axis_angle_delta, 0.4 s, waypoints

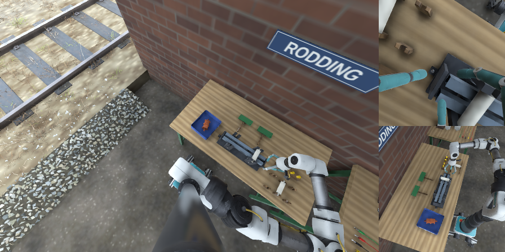R 425 -396 143, -1 1 -100, 0 100 1, 59, tips 0 -36 199, 31 18 200, -31 18 199. Base. Camera 21 23 1120, 29 23 -93, 61 -79 -1

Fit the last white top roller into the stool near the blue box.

position: -4.5 -16.7 -6.1; rotation: -0.74 -0.67 0.01 0.5; gripper: 5.9; thumb: 0.0 -0.1 0.0; index: 0.0 0.0 0.0; middle: 0.0 0.0 0.0
base: 0.0 0.0 0.0
